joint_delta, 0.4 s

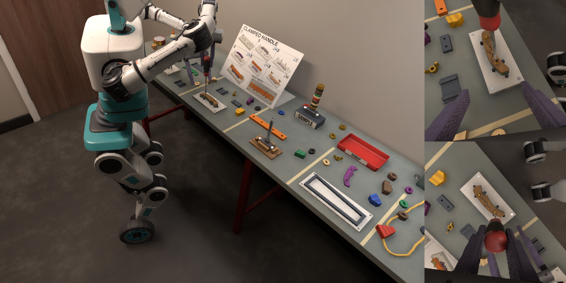R joints 115 -8 -99 69 -63 88 7, 425 106 208, 0 0 -100, -92 38 0, 33. L joints 74 71 -84 119 101 -54 -35, 415 178 70, 14 -56 -82, -97 -25 0, 90. Torso joints 321. Base. Camera 155 -1097 889, 19 69 -70, 98 -21 5

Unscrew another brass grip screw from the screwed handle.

R544496438504567458984467 L499500500500500501500500 B500500500
